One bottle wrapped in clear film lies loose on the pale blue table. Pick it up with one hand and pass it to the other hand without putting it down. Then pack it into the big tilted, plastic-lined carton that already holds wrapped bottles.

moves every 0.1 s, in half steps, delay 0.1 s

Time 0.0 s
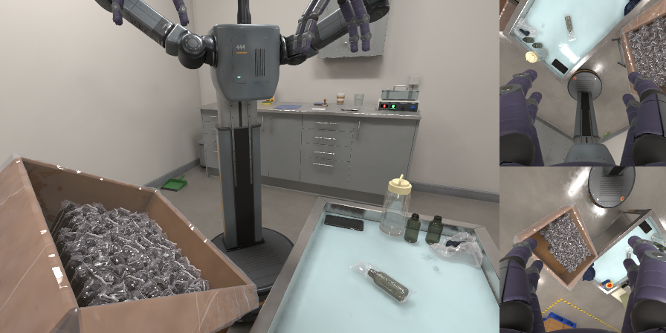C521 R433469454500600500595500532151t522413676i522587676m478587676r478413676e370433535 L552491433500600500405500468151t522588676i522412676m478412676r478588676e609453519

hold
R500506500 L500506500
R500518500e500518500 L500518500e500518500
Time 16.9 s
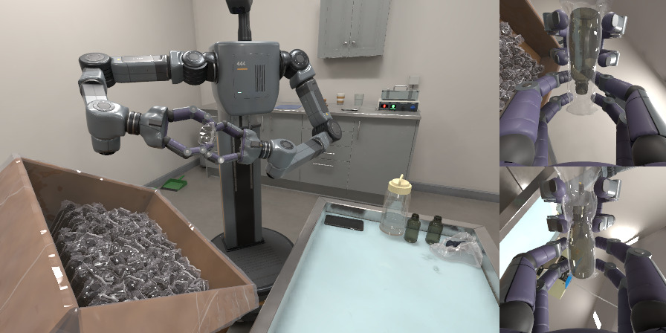C521 R468547430594525521513412545038t522469677i522527677m478527677r478470677e358502507 L463554446406474478514412545027t521521676i522475675m478473676r478525675e586577548

Ri500497499m500497499r500504499
Rt500508498i500491497m500491497r500510497
Rt500512496i500485495m500484495r500516495
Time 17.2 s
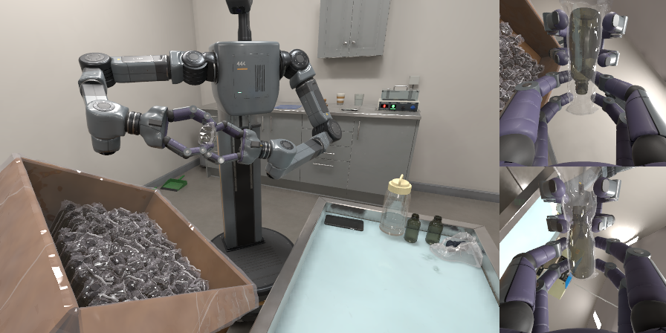C521 R468547430594525521513412545039t522469677i522527677m478528676r478469677e358502507 L463554446406474478514412545027t521521676i522475675m478473676r478525675e586577548

Rt500514496i500482494m500482494r500519494
Ri500484495
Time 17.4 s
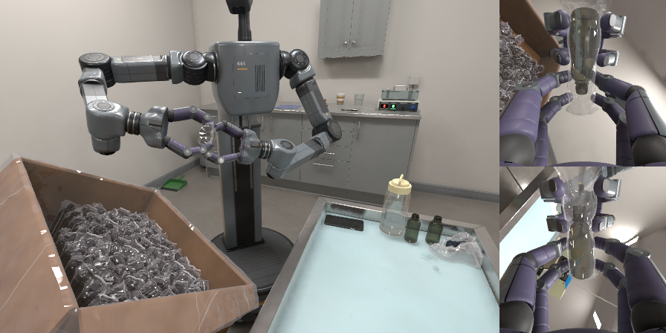C521 R468547430594525521513412545033t522472676i522524676m478525675r478472676e358502507 L463554446406474478514412545027t521521676i522475675m478473676r478525675e586577548

Rt500511497
Rm500486496
Ri500486495r500516496
hold
Rm500486496
hold
Rt500511497
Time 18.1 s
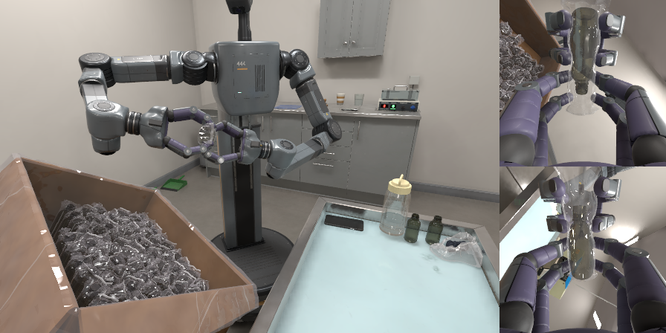C521 R468547430594525521513412545029t522474676i522522675m478523675r478474676e358502507 L463554446406474478514412545027t521521676i522475675m478473676r478525675e586577547

hold
Lt501497498i500506498m500507498r500495498
Ri500486495 Lt501516501i500487501m500488501r500513501
Rm500485495 Lt501530500i500473501m500475501r500527501
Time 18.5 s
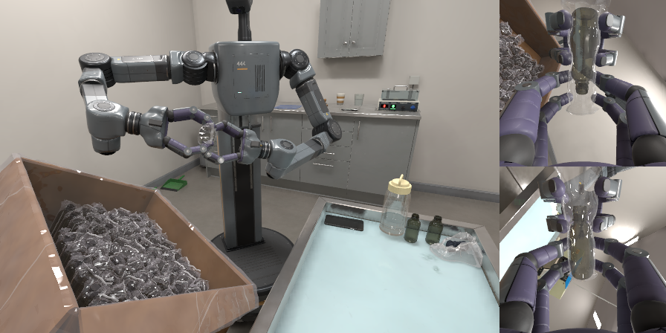C521 R468547430594525521513412545029t522474676i522522675m478523675r478474676e358502507 L463554446406474478514412545031t522524676i522474676m478472676r478528676e586577547

Ri500485495 Lt500530499i500472500m500475500r500526500
Lt500520499i500480499m500480499
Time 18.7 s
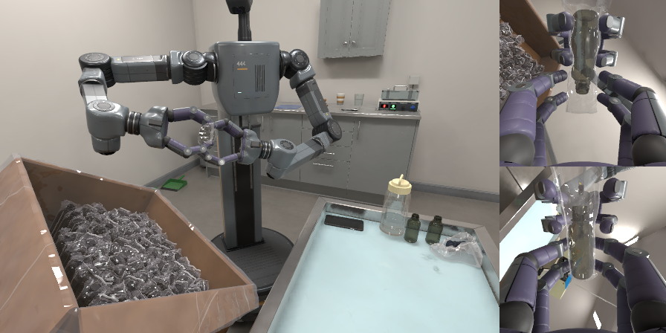C521 R468547430594525521513412545028t522474676i522522675m478522675r478475675e358502507 L463554445406474478514412545065t522543677i522458677m478458677r478542677e586577547

Lt500507499i500492499m500492499r500508499
hold
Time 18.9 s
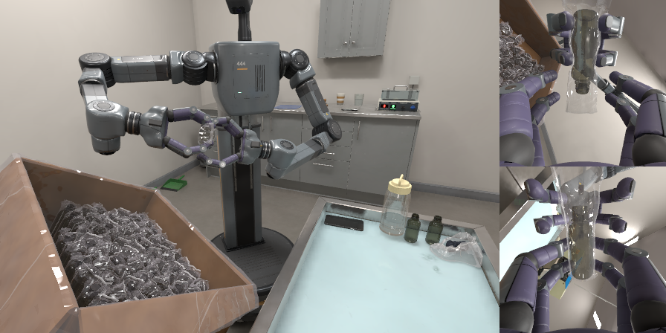C521 R468547430594525521513412545028t522474676i522522675m478522675r478475675e358502507 L463554446406474478514412545090t522555676i522446676m478446676r478554676e586577548

Lt500499500
Lr500499500
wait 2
L502500501
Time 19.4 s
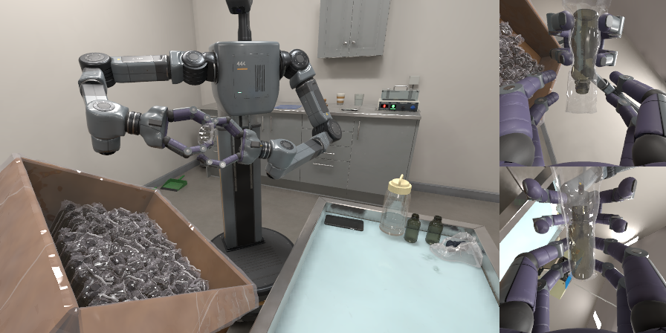C521 R468547430594525521513412545028t522474676i522522675m478522675r478475675e358502507 L463554446406474478514412545090t522554676i522445676m478445676r478555676e586577548

hold
hold
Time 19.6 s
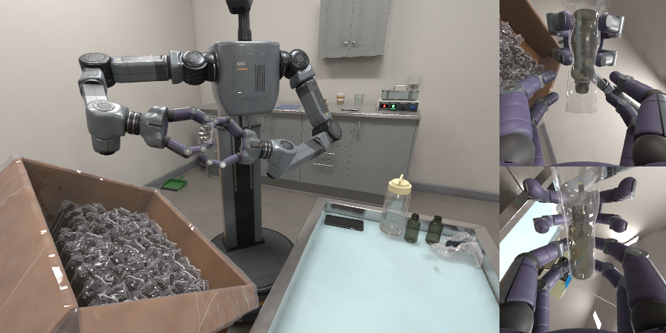C521 R468547430594525521513412545028t522474676i522522675m478522675r478475675e358502507 L463554446406474478514412545090t522554676i522445676m478445676r478555676e586577548

hold
L504502501
L522506506
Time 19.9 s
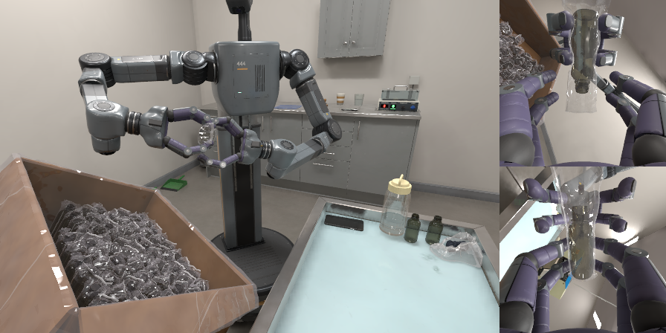C521 R468547430594525521513412545028t522474676i522522675m478522675r478475675e358502507 L463554446406474478514412545090t522554676i522445676m478445676r478555676e586577548

R502500499 L546512510
R510504483 L567518517
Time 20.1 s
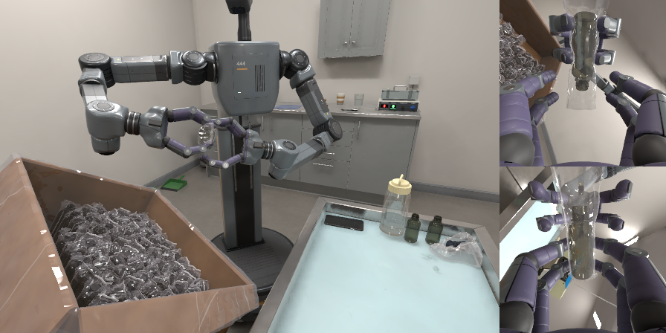C521 R468547430594525521513412545028t522474676i522522675m478522675r478475675e358502507 L466555446406474478514411544090t522554676i522445676m478445676r478555676e588577549

R519508464501500502500 L578520520e542488540
R519512455498496507500 L582524519e544486540
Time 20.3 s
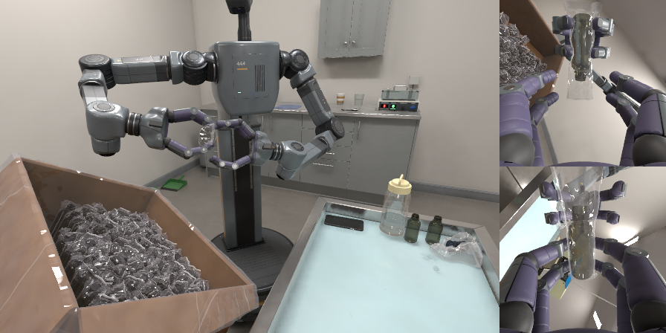C521 R469548427594525521513412545028t522474676i522522675m478522675r478475675e359503506 L474557449406474477513411544090t522554676i522445676m478445676r478555676e591577553

R517514456493490512500 L581524517e540486541
R514514461486484516500 L573520517e533488537
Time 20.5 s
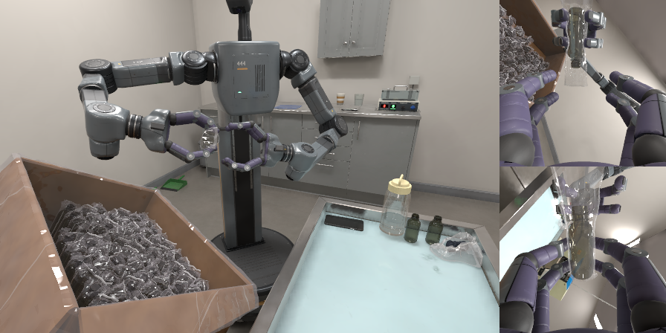C521 R471549422593528523515413547028t522474676i522522675m478522675r478475675e361507501 L483560451406474477513411544090t522554676i522445676m478445676r478555676e596575558

R513514465483480519500 L563516516e527488530
R510516470484478523500e538522444 L551514513e521490523
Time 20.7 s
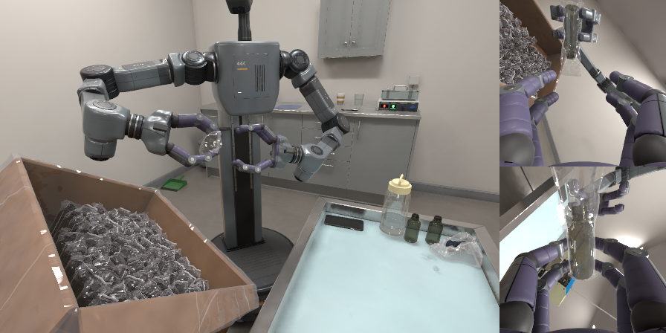C521 R473551418589536528517417553028t522474676i522522675m478522675r478475675e365512496 L491562452406474477513411544090t522554676i522445676m478445676r478555676e600573562

R510516470484478525500 L540510510e515492517
R508518471484478523500 L524506504e507496510
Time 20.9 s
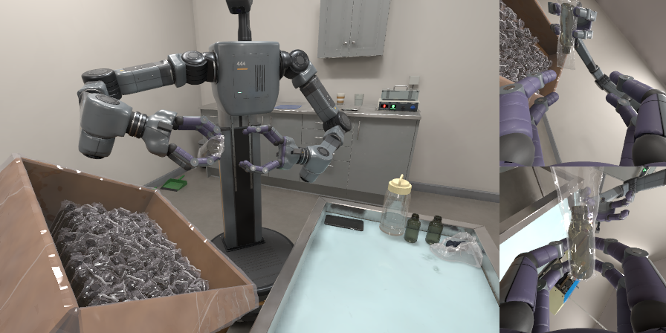C521 R473553415583545533519422559028t522474676i522522675m478522675r478475675e369515490 L496564454406474478513411545090t522554676i522445676m478445676r478555676e603572565

R508520475484478523500 Le501498502
R506518478482476524500
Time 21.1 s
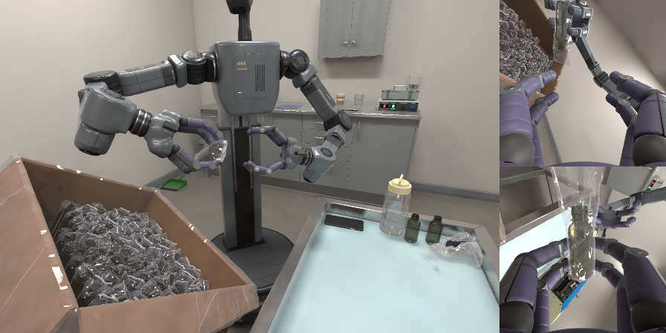C521 R474556412576554536520427566028t522474676i522522675m478522675r478475675e374516484 L499564454406474478514411544090t522554676i522445676m478445676r478555676e604572566

R507518479482476524500
R507518479484478525500
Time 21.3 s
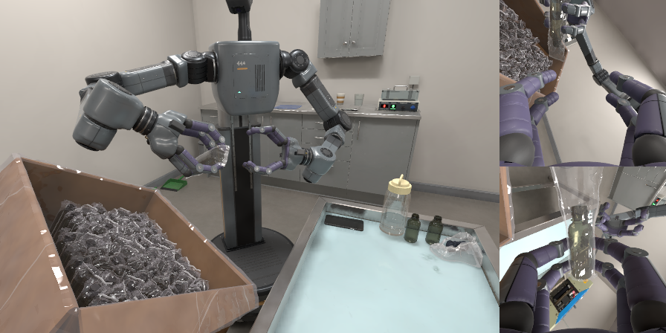C521 R475558410567563539520434572028t522474676i522522675m478522675r478475675e378516479 L498564454406474478514412545090t522554676i522445676m478445676r478555676e604572566

R507518479484478525500
R505520482482478524500
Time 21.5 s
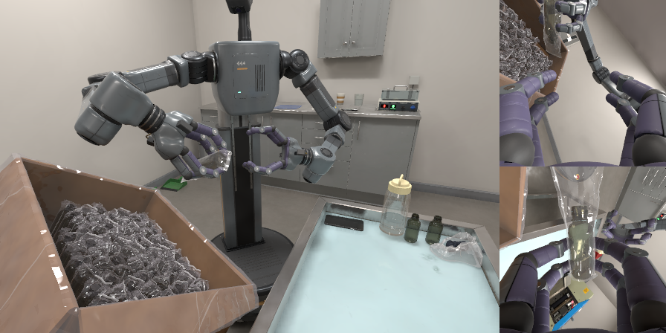C521 R475561407558571541519440578028t522474676i522521675m478522675r478475675e383516474 L498564454406474478514412545090t522554676i522445676m478445676r478555676e604572566

R506520484482478524500
R504520484484476523500m500486496r500515495
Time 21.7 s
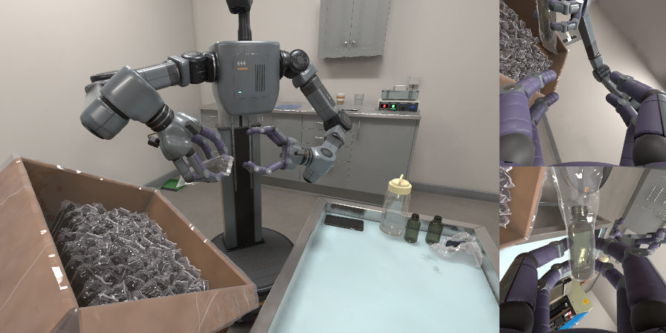C521 R475563405548578540517447583028t522474676i522521675m478522675r478475675e387516470 L498564454406474478514412545090t522554676i522445676m478445676r478555676e604572566

R504520484484476523500 L501500502
R504522484482478524500
